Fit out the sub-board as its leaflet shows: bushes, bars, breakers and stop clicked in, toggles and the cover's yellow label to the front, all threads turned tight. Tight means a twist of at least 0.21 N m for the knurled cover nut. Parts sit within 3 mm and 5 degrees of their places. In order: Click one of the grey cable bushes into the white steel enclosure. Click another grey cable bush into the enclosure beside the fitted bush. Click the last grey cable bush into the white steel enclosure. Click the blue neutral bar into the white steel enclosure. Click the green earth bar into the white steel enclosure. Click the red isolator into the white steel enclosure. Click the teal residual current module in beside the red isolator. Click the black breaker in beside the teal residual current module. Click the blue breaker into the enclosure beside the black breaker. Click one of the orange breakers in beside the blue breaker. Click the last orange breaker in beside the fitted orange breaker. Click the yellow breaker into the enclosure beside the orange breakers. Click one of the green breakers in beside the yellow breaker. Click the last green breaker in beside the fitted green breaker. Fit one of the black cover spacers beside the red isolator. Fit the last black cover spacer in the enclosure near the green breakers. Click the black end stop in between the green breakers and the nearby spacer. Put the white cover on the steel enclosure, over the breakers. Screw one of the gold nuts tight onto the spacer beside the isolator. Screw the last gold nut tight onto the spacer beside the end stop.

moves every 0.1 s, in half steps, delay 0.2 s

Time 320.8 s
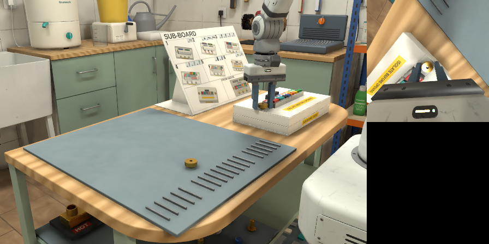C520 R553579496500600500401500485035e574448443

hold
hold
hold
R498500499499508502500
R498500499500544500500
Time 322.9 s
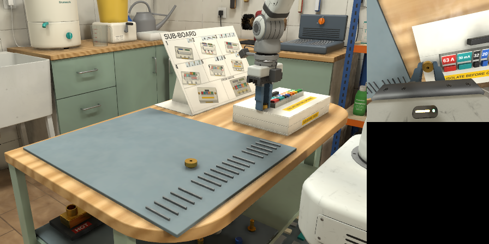C520 R554579496500600500586500551026e574448443

R499500502503606499500
R499500502503606499500
R499500502501606498500
R499500502500606500500
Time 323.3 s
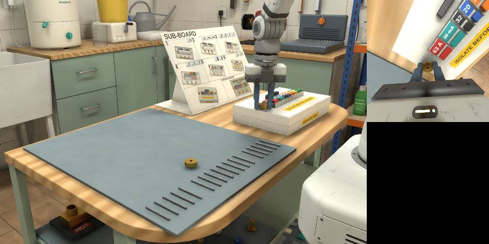C520 R554579496500600500597500476026e574448443

R499500502500606500500
R499500502501606498500
R500498500501606498500
R500500500500606500500
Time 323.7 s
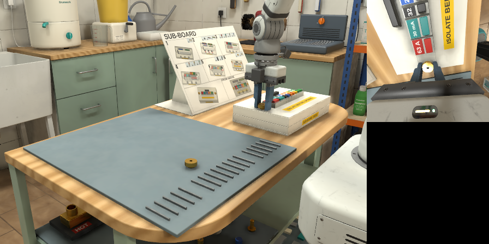C520 R554579496500600500560500420026e574448443

R500500500500606500500
R500500500500604500500
R500500500500604500500
R500500500501606498500
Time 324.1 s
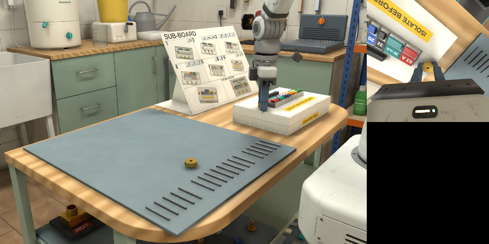C520 R554579496500600500476500403026e574448443

R500498500501600498500
R500498500500562500500
R500498500500522500500
hold
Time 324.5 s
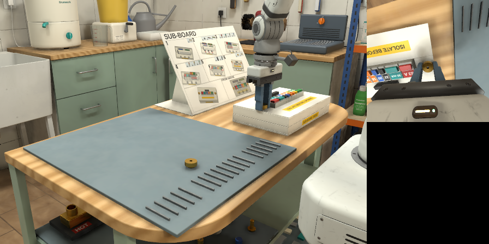C520 R554579496500600500417500444026e574449443

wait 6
R498496499500500500510
R498496499500500500509
hold
hold
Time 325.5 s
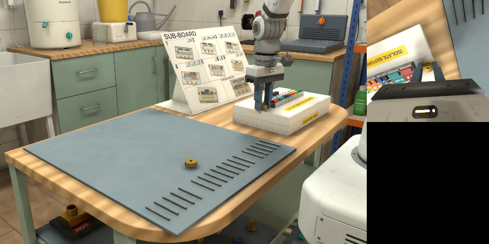C520 R554579496500600499415500447026e574449443

hold
hold
R500500500500476500500
R502500501500436500500
R502500501500406500500
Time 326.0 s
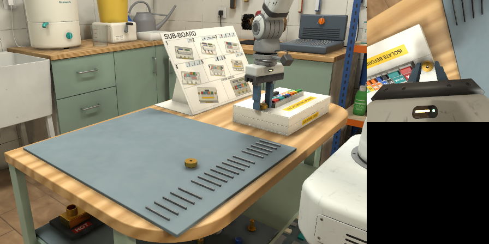C520 R553579496500600500416500445035e574448443

R501500498500396500500
R499500497500394500500
R500500500499394502500
R500500500499394502500
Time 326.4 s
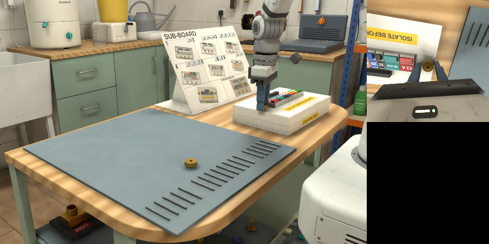C520 R554579496500600500460500408035e574448443

R500500500500396500500
R500500500500396500500
R500500500500394500500
R502500501500394500500
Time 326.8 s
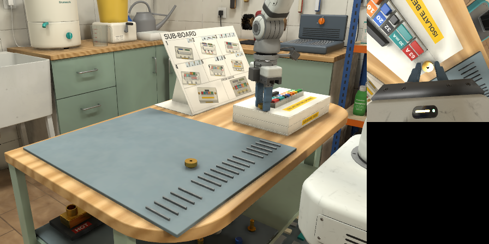C520 R553579496500600500546500411035e574448443

R500498500500394500500
R500498500498396499500
R500500500498396499500
R500500500499394502500
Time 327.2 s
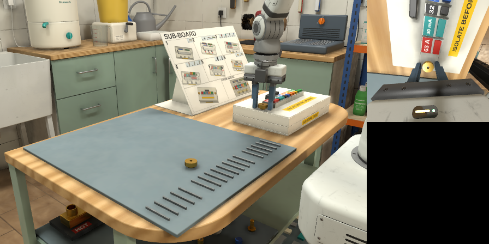C520 R553579496500600501592500461035e574448442

R500500500499394502500
R500500500500394500500
R500500500500394500500
R500500500500396500500
